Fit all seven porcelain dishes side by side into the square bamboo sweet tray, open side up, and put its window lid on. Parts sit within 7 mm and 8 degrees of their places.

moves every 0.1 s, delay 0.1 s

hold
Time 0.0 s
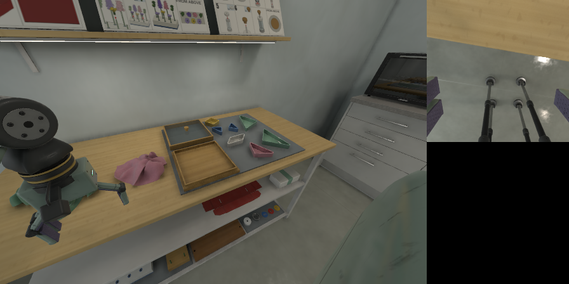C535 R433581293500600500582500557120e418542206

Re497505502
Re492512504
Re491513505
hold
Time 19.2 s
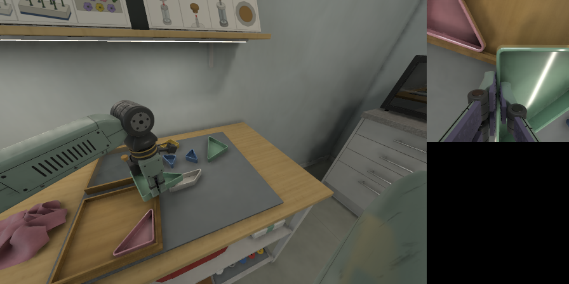C535 R451593320501600500428501569003e408549240

R451506492500477501500
R464510494500482501500
R478514497500487501500
R491512499500492501500
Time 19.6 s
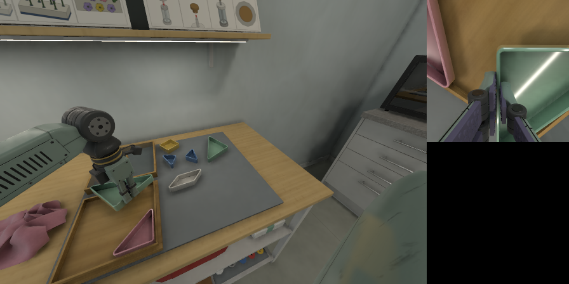C535 R433596317501600500411501545003e408550231

hold
R500500500
hold
hold
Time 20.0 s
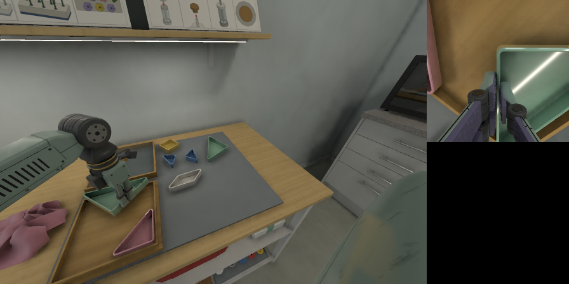C535 R432599317500600500409500540003e408551231

R500501500
R500502500
R500504500
R500505500
R500505500
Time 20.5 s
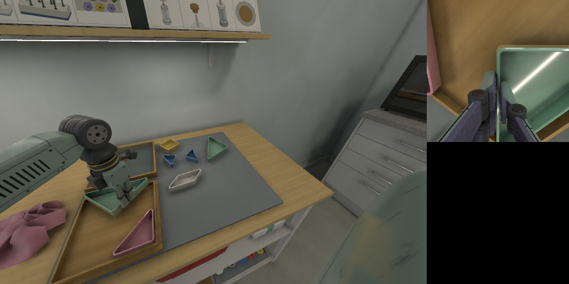C535 R432600317500600500409500541003e407552231

R500505500
R500505500
R500505500
R500505500
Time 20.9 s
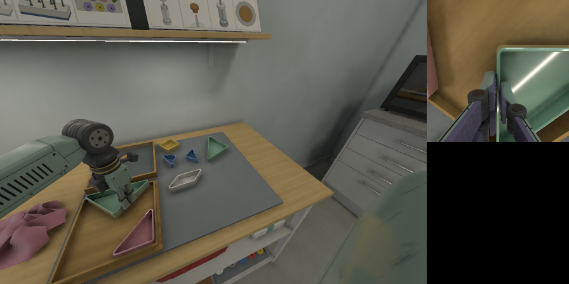C535 R432603317500600500409500541003e407553231

R500506500
R500506500
R500504500
hold
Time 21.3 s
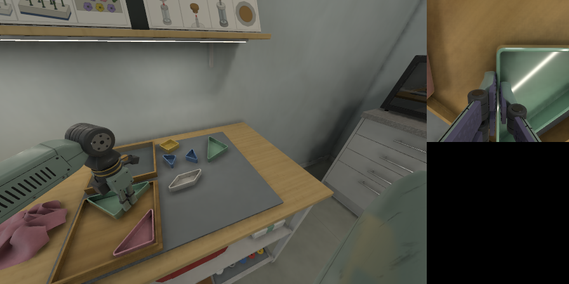C535 R432605317500600500409500541003e407553231

hold
R500500500
hold
hold
hold
R500499500
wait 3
R500500500500500500511
hold
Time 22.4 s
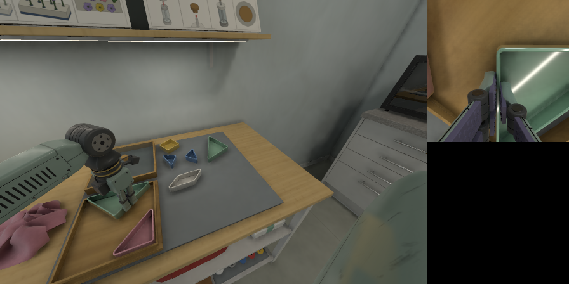C535 R432605317500600500409500541004e407553231

hold
hold
R500498500
R500490500
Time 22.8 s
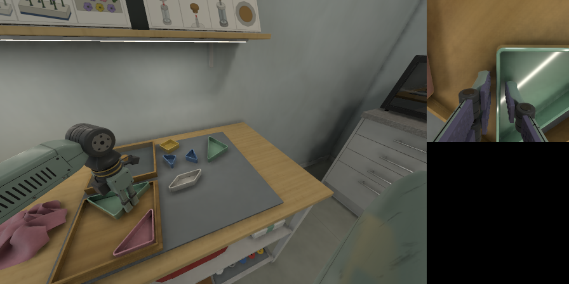C535 R432605317500600500409500541017e407553231

R502482502
R511480509500502500500
R522482519500503500500
R534489531500505500500
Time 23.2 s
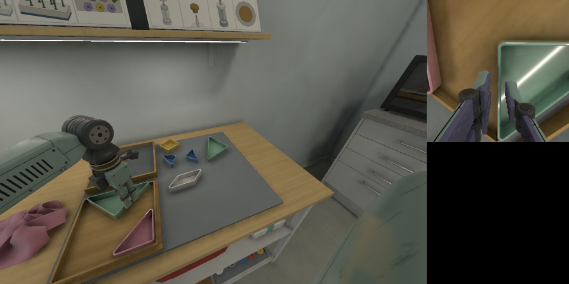C535 R436597321500600500410500543017e408549236

R542495538500505500500
R546499541500506500500
R546500541500506500500
R545500541501506500500e512507561
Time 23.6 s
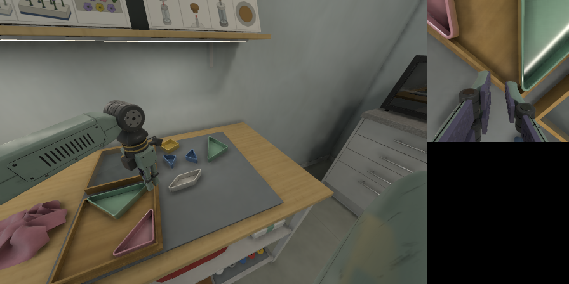C535 R452596335500600500413500549017e411545258

R546500542501506500500e514512561
R546500542501505500500e520507558
R546500541500505500500e527499553
R545500540501506500500
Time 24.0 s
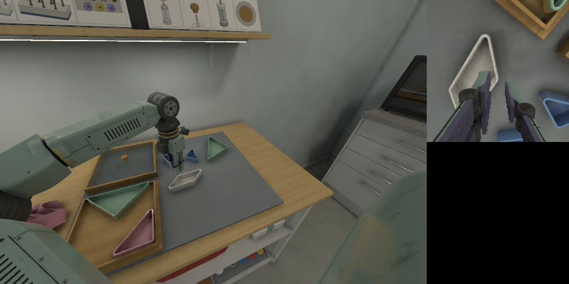C535 R473596354500600499417500556017e420547283

R545500541501506500500
R546500542501506500500
R547500543501506500500
R545500542501506500500
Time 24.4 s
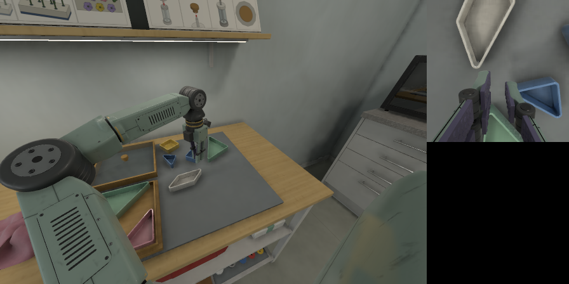C535 R492596371500600499423500563017e435547302

R545500541501506499500
R540502536501505500500
R533505530502504500500
R523507522502503500500
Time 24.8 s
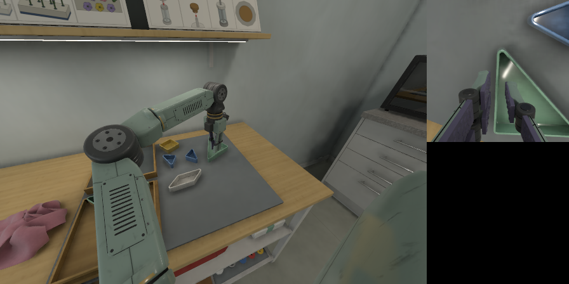C535 R507596385500600499427501568017e454549316

R513509514501502500500
R505506507
hold
hold
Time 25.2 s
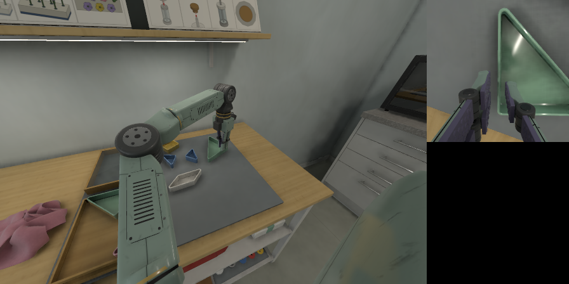C535 R512599390500600499429500570017e458551319

hold
hold
R500505500
R500511500
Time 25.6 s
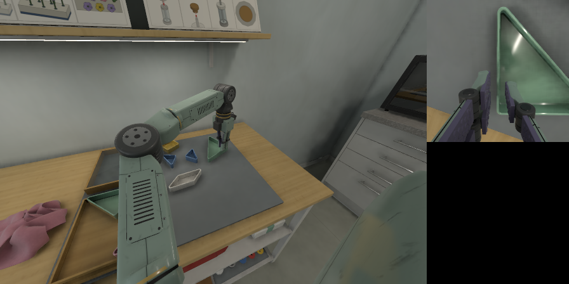C535 R512599390500600500429500570017e458551319

R499516501
R500516501
R500514500
R500510499
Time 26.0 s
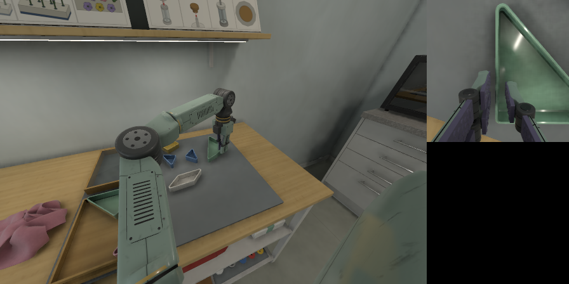C535 R512605390500600500429500570017e457554320

R500505500
hold
hold
hold
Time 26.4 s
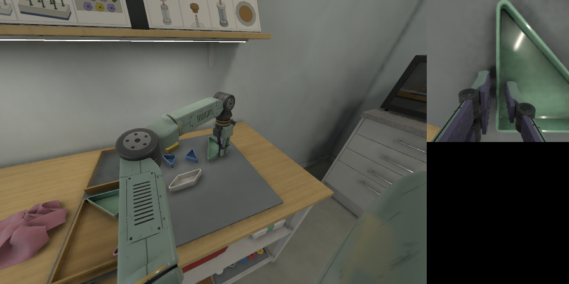C535 R512607390500600500429500570017e456555320

R500500500500500500483
hold
hold
hold
hold
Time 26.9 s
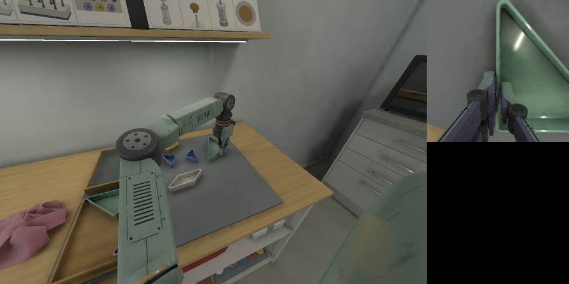C535 R512607390500600500429500570003e456555320

hold
hold
hold
R500496500
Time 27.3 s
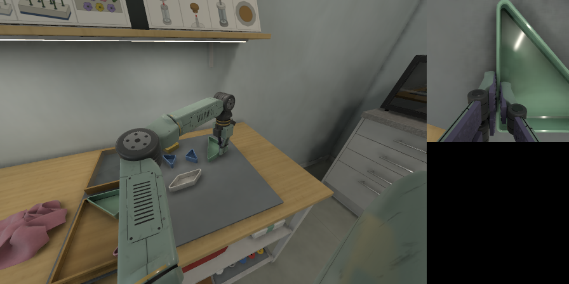C535 R512607390500600500429500570003e456555320

R500491500
R500483500
R500477500
R496473495501499500500
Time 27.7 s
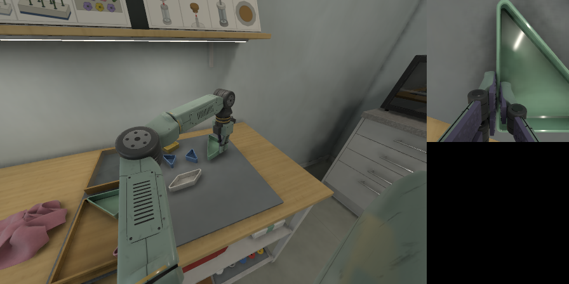C535 R512601390500600500428500570003e457552319

R488474487501498500500
R476480476500497500500
R466489465500496500500
R459496458500496500500
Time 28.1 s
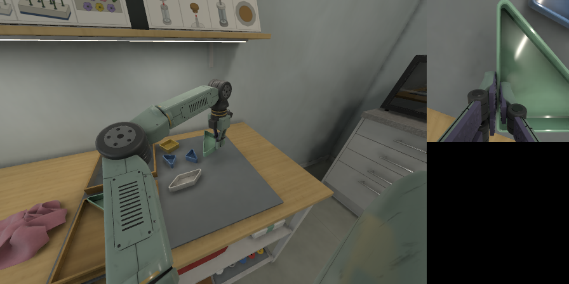C535 R504593381500600501426500567003e447547312

R456498454499495500500
R457499454498495500500
R458500455499495500500
R458500455499496500500
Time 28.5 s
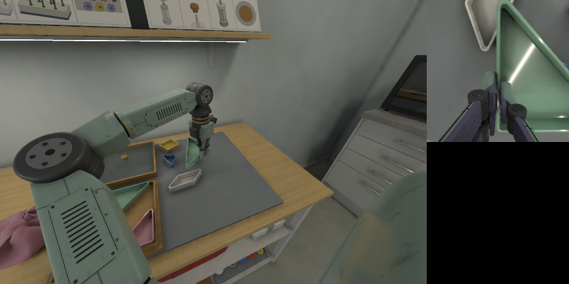C535 R487593363501600501422500562003e428545294

R456500454499495500500
R457500454499495501500
R457500455499495501500
R457499455499496500500
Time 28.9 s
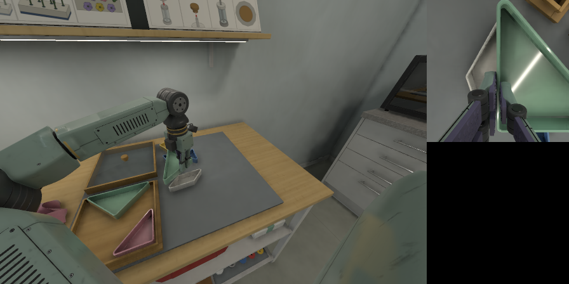C535 R469593344500600501417499556003e415545272

R457500455499496500500
R457500454499495500500e481513441
R457500454499495500500
R457500455499495500500
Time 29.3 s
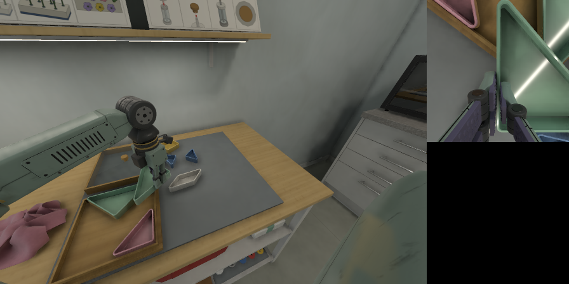C535 R452593325501600501414500551003e407550248

R457500455499495501500
R457500455500495501500e505500435
R458499456500496500500e510498437
R460500458499496500500e511503445
